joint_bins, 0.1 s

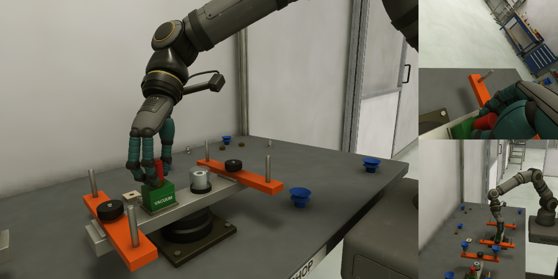R joints -31 30 7 84 37 65 -97, 367 359 120, 0 0 -100, -47 88 0, 18, tips 13 24 104, 18 55 105, 3 54 105. Torso joints 519. Base. Camera 58 506 247, 76 -61 -23, -63 -77 -6

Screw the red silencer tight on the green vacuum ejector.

127 128 128 129 128 126 131 43 128 128 128 128 127 128 129 130 128 128 128 128 128
